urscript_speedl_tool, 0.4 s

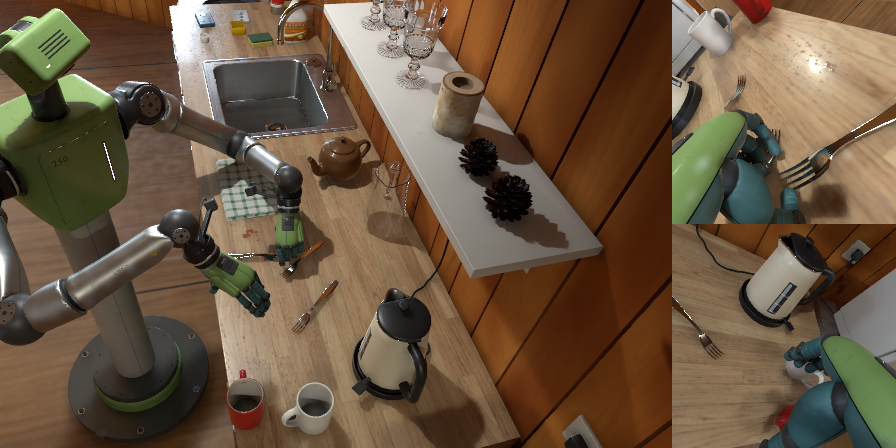R -127 960 671, 0 100 0, 97 0 -24, 96, tips 15 -12 123, 21 106 124, 4 106 125, -13 107 122, -28 104 102. L -51 1163 956, 0 100 0, -7 0 100, 22, tips 16 -21 106, 17 -73 107, 7 -44 75, -10 -40 66, -22 -39 60. Camera 1177, 6 73 68, 100 -9 0

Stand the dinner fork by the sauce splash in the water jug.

speedl(in_tool([0.000, 0.000, 0.000, 0.00, 0.00, 0.00]), a=5) # right
rq_move(0) # right
set_thumb([0.000, 0.000, 0.000]) # right
set_index([0.000, 0.000, 0.000]) # right
set_middle([0.000, 0.000, 0.000]) # right
set_ring([0.000, 0.000, 0.000]) # right
set_little([0.000, 0.000, 0.000]) # right
speedl(in_tool([0.000, 0.005, 0.017, 0.00, 0.00, 0.00]), a=5) # left
rq_move(196) # left
set_thumb([0.000, 0.000, 0.000]) # left
set_index([0.000, 0.000, 0.000]) # left
set_middle([0.000, 0.000, 0.000]) # left
set_ring([0.000, 0.000, 0.000]) # left
set_little([0.000, 0.000, 0.000]) # left
